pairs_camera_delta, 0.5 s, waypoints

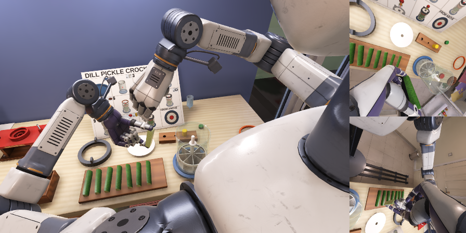R -66 -11 512, -24 48 84, -45 72 -54, 12, tips 15 28 124, 15 66 125, 6 43 74, -10 40 66, -22 40 60. L -86 66 593, 92 38 -6, 19 -59 -78, 67, tips 15 10 124, 15 -100 125, 6 -45 63, -10 -42 56, -22 -42 51. Base. Camera 621, -2 -78 -63

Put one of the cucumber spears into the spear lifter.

R: position x=+0 y=+3 z=+1 grip=+1 thumb thumb_x=+0 thumb_y=+0 thumb_z=+0 index index_x=+0 index_y=+0 index_z=+0 middle middle_x=+0 middle_y=+0 middle_z=-1 ring ring_x=+0 ring_y=+0 ring_z=+0 little little_x=+0 little_y=+0 little_z=+0 | L: position x=-5 y=-26 z=-23 rotation rx=-12.4 ry=+1.6 rz=-16.1 grip=-15 thumb thumb_x=+0 thumb_y=-14 thumb_z=+3 index index_x=+0 index_y=+14 index_z=+2 middle middle_x=+0 middle_y=+0 middle_z=+0 ring ring_x=+0 ring_y=+0 ring_z=+0 little little_x=+0 little_y=+0 little_z=+0 | base forward=+0 left=+0 turn_left=+0.0
